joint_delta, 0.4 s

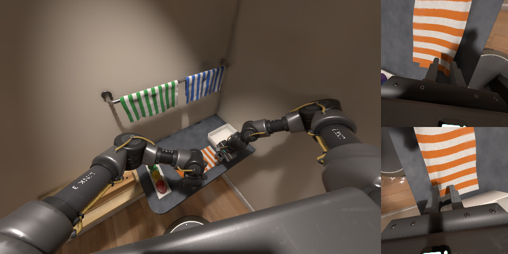R joints 74 45 -121 100 -29 -11 26, 466 -258 53, 14 32 -94, 92 32 24, 25. L joints 64 -14 -113 87 -76 -47 123, 386 -71 53, 37 -4 -93, -88 -33 -34, 27. Torso joints 879. Base. Head -11 49. Camera 127 -16 772, 65 -13 -75, -20 -98 0

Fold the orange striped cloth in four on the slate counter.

R528465526509413486679507 L592500487581493579579500 T501 B500500500
